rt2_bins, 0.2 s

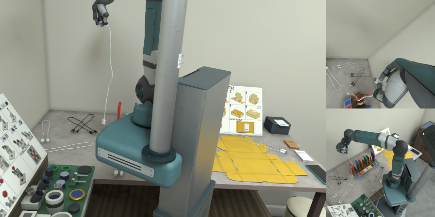R 459 -226 581, -8 -7 -99, 92 -39 -5, 2, tips 17 34 107, 19 57 109, 6 45 63. Base. Camera -321 723 707, 40 -84 -37, -88 -46 10

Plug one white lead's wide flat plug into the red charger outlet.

0 128 128 128 128 128 128 255 128 128 128 128 128 128 128 128 128 128 128 128
